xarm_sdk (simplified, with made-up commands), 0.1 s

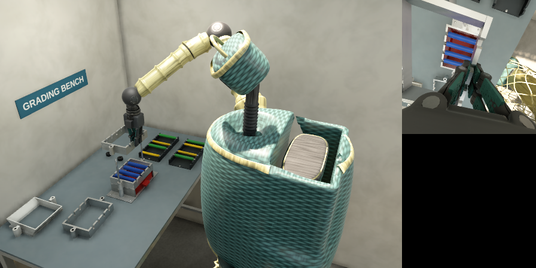R 669 -217 274, 2 1 -100, -100 -4 -2, 8. Base. Camera -201 869 1084, 38 -78 -50, -90 -43 -1
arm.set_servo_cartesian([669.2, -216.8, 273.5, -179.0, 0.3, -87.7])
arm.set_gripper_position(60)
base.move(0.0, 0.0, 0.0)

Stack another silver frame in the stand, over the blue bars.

arm.set_servo_cartesian([655.3, -217.0, 269.3, -178.6, 0.3, -87.6])
arm.set_gripper_position(0)
base.move(-0.1, 0.0, 0.0)
